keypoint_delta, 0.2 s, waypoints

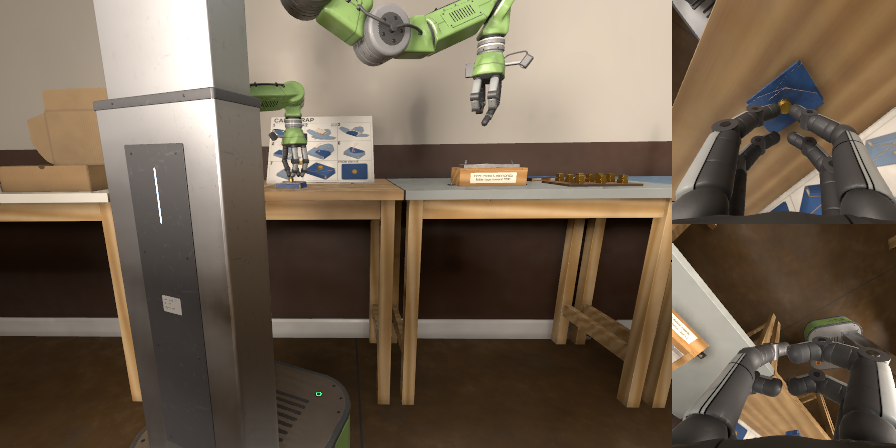R 371 -81 832, 0 100 0, -52 0 -85, 0, tips 1 0 147, 18 11 109, -18 11 109, -18 -11 108. L -142 61 1124, 0 100 0, -58 0 82, 9, tips 19 13 147, 18 -12 146, -18 -12 146, -18 12 146. Base. Camera 909, 0 21 98, 100 1 0

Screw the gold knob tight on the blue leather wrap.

R500500500t500500500i500500500m500500500r500499500 L493500505495500488504500513t500500500i500500499m500500500r500500500 B500500500
